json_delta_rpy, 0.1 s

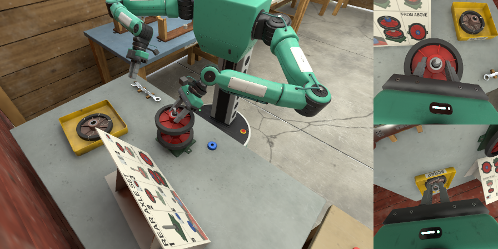R 550 -228 164, 62 10 -78, 12 97 23, 18. L 641 101 166, 56 -36 -75, -54 -84 0, 47. Base. Camera 1113 488 764, -56 -39 -73, -59 81 2

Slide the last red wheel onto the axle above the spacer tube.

{"right": {"grip": 0.00}, "left": {"position": {"x": -0.1, "y": 0.0, "z": -0.4}, "grip": 0.66}}
